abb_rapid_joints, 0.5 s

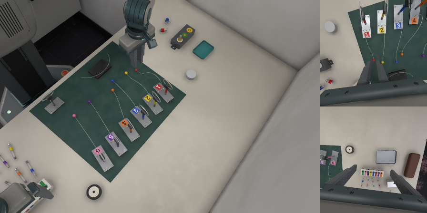R joints 105 40 -93 85 -79 97 -134, 670 -271 150, 0 0 -100, 0 -100 0, 128. L joints 111 61 -106 126 100 -86 62, 476 313 69, 0 0 -100, -2 -100 0, 21. Torso joints 556. Camera 880 -82 869, -23 36 -90, 72 69 9
T_ROB_R: MoveAbsJ [105.3,39.5,-93.3,84.6,-78.9,97.5,-134.5], vmax, fine, tool0;
T_ROB_R: g_MoveTo 128.0;
T_ROB_L: MoveAbsJ [111.4,61.1,-106.2,126.3,99.6,-86.0,62.0], vmax, fine, tool0;
T_ROB_L: g_MoveTo 20.9;
Set_torso [556.0];

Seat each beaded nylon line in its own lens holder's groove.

T_ROB_L: MoveAbsJ [108.9,61.6,-107.3,127.5,96.8,-83.8,62.7], vmax, fine, tool0;
